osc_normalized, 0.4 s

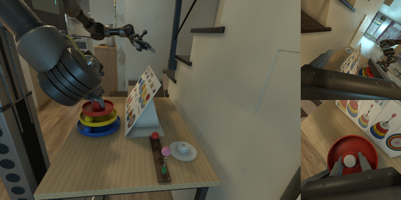R 292 -1 121, 23 41 -88, 87 -50 0, 43. L 554 332 362, 33 -92 -23, -89 -38 24, 110. Camera 439 -721 459, 14 91 -40, 99 -13 6

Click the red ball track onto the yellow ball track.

[0.002, 0.006, -0.012, -0.017, 0.011, 0.001, -0.06, 0.000, 0.000, 0.000, 0.000, 0.000, 0.000, -1.00]
